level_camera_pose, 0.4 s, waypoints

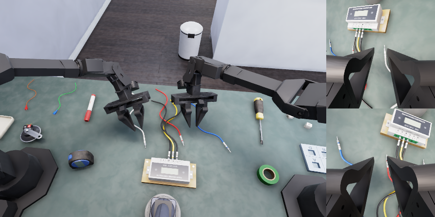R 106 535 333, 0 82 -58, -96 -16 -22, 24. L -82 532 318, 34 79 -51, -93 36 -7, 24. Camera 627, 1 80 60, 100 -1 0
R526634333500582442404484478024 L479633330534579449407536493024

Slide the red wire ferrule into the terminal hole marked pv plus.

R518647332512582443403497475024 L472633332537578450408538491024
